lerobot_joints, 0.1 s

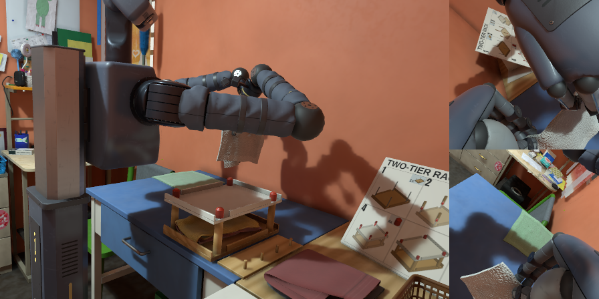R joints 83 47 -63 114 109 -78 -23, 427 -97 294, 0 -1 -100, 0 100 -1, 0, tips 14 36 125, 20 52 126, 4 51 127, -13 49 123, -28 50 110. L joints 93 9 -77 70 106 -71 -30, 549 -98 296, 0 0 -100, -1 100 0, 0, tips 15 -34 124, 22 -48 125, 4 -46 125, -13 -47 122, -28 -49 109. Torso joints 671. Base. Camera -394 -874 432, 70 69 -18, 71 -70 7
{"right_j1.pos": 83.4, "right_j2.pos": 47.1, "right_j3.pos": -63.2, "right_j4.pos": 113.6, "right_j5.pos": 108.7, "right_j6.pos": -78.1, "right_j7.pos": -22.6, "right_grip.pos": 0, "right_thumb_x.pos": 13.8, "right_thumb_y.pos": 36.2, "right_thumb_z.pos": 125.0, "right_index_x.pos": 20.5, "right_index_y.pos": 52.0, "right_index_z.pos": 125.5, "right_middle_x.pos": 4.1, "right_middle_y.pos": 51.0, "right_middle_z.pos": 126.9, "right_ring_x.pos": -13.1, "right_ring_y.pos": 49.0, "right_ring_z.pos": 122.8, "right_little_x.pos": -27.6, "right_little_y.pos": 49.6, "right_little_z.pos": 109.7, "left_j1.pos": 93.3, "left_j2.pos": 9.4, "left_j3.pos": -76.7, "left_j4.pos": 69.8, "left_j5.pos": 106.4, "left_j6.pos": -71.4, "left_j7.pos": -29.8, "left_grip.pos": 0, "left_thumb_x.pos": 15.2, "left_thumb_y.pos": -34.0, "left_thumb_z.pos": 123.7, "left_index_x.pos": 21.6, "left_index_y.pos": -48.1, "left_index_z.pos": 124.9, "left_middle_x.pos": 4.0, "left_middle_y.pos": -46.0, "left_middle_z.pos": 124.7, "left_ring_x.pos": -12.6, "left_ring_y.pos": -47.5, "left_ring_z.pos": 122.0, "left_little_x.pos": -27.7, "left_little_y.pos": -49.0, "left_little_z.pos": 109.0, "t1.pos": 671.1, "forward.pos": 0.0, "left.pos": 0.0, "turn_left.pos": 0.0}

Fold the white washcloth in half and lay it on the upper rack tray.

{"right_j1.pos": 83.1, "right_j2.pos": 51.9, "right_j3.pos": -62.1, "right_j4.pos": 115.9, "right_j5.pos": 111.3, "right_j6.pos": -79.3, "right_j7.pos": -24.4, "right_grip.pos": 0, "right_thumb_x.pos": 20.5, "right_thumb_y.pos": 79.7, "right_thumb_z.pos": 100.5, "right_index_x.pos": 19.2, "right_index_y.pos": 29.5, "right_index_z.pos": 113.6, "right_middle_x.pos": 5.2, "right_middle_y.pos": 35.7, "right_middle_z.pos": 118.5, "right_ring_x.pos": -12.7, "right_ring_y.pos": 47.3, "right_ring_z.pos": 122.1, "right_little_x.pos": -27.6, "right_little_y.pos": 49.4, "right_little_z.pos": 109.6, "left_j1.pos": 93.8, "left_j2.pos": 6.3, "left_j3.pos": -77.0, "left_j4.pos": 69.1, "left_j5.pos": 106.0, "left_j6.pos": -69.9, "left_j7.pos": -27.5, "left_grip.pos": 0, "left_thumb_x.pos": 20.2, "left_thumb_y.pos": -74.0, "left_thumb_z.pos": 102.5, "left_index_x.pos": 18.3, "left_index_y.pos": -26.0, "left_index_z.pos": 113.2, "left_middle_x.pos": 5.0, "left_middle_y.pos": -35.7, "left_middle_z.pos": 118.0, "left_ring_x.pos": -12.5, "left_ring_y.pos": -48.2, "left_ring_z.pos": 121.9, "left_little_x.pos": -27.6, "left_little_y.pos": -49.0, "left_little_z.pos": 109.0, "t1.pos": 672.8, "forward.pos": 0.0, "left.pos": 0.0, "turn_left.pos": 0.0}
